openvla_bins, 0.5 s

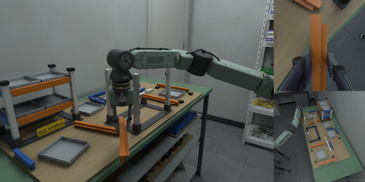R -51 130 723, 1 95 31, 100 -4 9, 26. Base. Camera 461, -1 -95 -31

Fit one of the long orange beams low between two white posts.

144 111 130 126 60 106 35 128 128 128
